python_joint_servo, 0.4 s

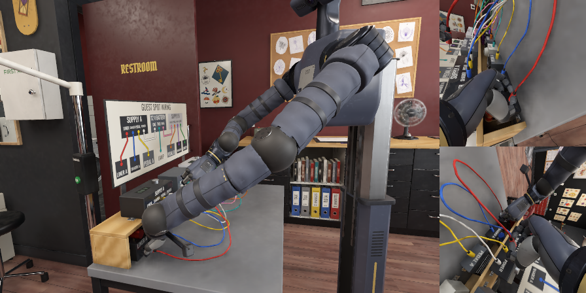R joints 52 15 -88 97 7 -64 1, 531 47 162, 66 -33 -67, 28 94 -19, 1, tips 17 35 106, 18 57 108, 6 45 64, -10 42 57, -22 42 51. L joints 48 23 -72 36 -51 47 31, 633 163 21, 57 -19 -80, 32 95 0, 1, tips 17 -35 107, 18 -57 109, 6 -45 63, -10 -43 56, -22 -41 51. Torso joints 852. Base. Camera 421 816 435, -1 -99 -16, -100 1 -3
right.servo_j([0.910, 0.264, -1.536, 1.689, 0.116, -1.122, 0.009])
right.gripper.move(0.001)
right.move_thumb(0.017, 0.035, 0.106)
right.move_index(0.018, 0.057, 0.108)
right.move_middle(0.006, 0.045, 0.064)
right.move_ring(-0.010, 0.042, 0.057)
right.move_little(-0.022, 0.042, 0.051)
left.servo_j([0.843, 0.401, -1.262, 0.620, -0.883, 0.815, 0.546])
left.gripper.move(0.001)
left.move_thumb(0.017, -0.035, 0.107)
left.move_index(0.018, -0.057, 0.109)
left.move_middle(0.006, -0.045, 0.063)
left.move_ring(-0.010, -0.043, 0.056)
left.move_little(-0.022, -0.041, 0.051)
torso.move(0.852)
base.move(0.000, 0.000, 0.000)

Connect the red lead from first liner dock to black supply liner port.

right.servo_j([0.910, 0.265, -1.535, 1.688, 0.117, -1.119, 0.009])
right.gripper.move(0.000)
right.move_thumb(0.018, 0.040, 0.104)
right.move_index(0.019, 0.053, 0.106)
right.move_little(-0.021, 0.042, 0.051)
left.servo_j([0.857, 0.378, -1.259, 0.581, -0.881, 0.829, 0.537])
left.gripper.move(0.000)
left.move_thumb(0.021, -0.060, 0.089)
left.move_index(0.024, -0.035, 0.091)
left.move_ring(-0.011, -0.044, 0.056)
left.move_little(-0.022, -0.042, 0.051)
